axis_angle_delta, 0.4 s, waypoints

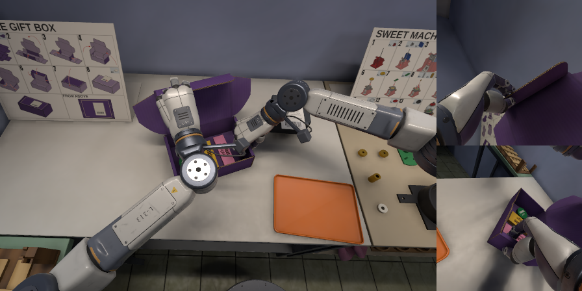R 590 -79 42, 1 1 -100, -3 100 1, 3, tips 15 35 123, 22 53 124, 8 53 124, -10 44 56, -22 41 51. L 697 81 235, 88 2 -48, -48 -2 -88, 0, tips 17 -43 124, 29 -54 125, 7 -54 126, -11 -43 56, -22 -42 51. Camera 314 118 631, 47 -18 -87, -31 -95 3

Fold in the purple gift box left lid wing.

right position: -0.1 -0.2 -1.2; rotation: -0.42 0.91 0.07 0.7; gripper: 0.0; thumb: 0.4 3.3 -1.6; index: -0.2 -1.4 -0.7; middle: -0.3 -1.5 -0.8; ring: 0.0 0.0 0.0; little: 0.0 0.0 0.0
left position: 1.4 -0.2 -4.1; rotation: 0.07 -1.00 -0.03 12.5; thumb: 0.3 -3.4 -1.9; index: -0.9 1.6 -0.7; middle: -0.3 1.9 -1.0; ring: 0.0 0.0 0.0; little: 0.0 0.0 0.0
